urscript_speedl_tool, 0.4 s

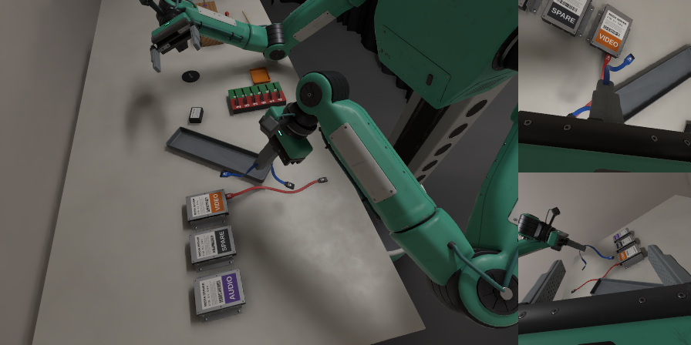R -219 408 649, 22 7 -97, -90 39 -18, 110. L -7 490 365, -52 85 -8, -45 -19 87, 0. Camera 647, -2 82 57, 100 2 0

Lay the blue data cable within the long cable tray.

speedl(in_tool([0.000, 0.000, -0.002, 0.00, 0.00, 0.00]), a=5) # right
rq_move(0) # right
speedl(in_tool([0.024, 0.205, 0.059, -0.36, -0.08, 0.58]), a=5) # left
rq_move(255) # left
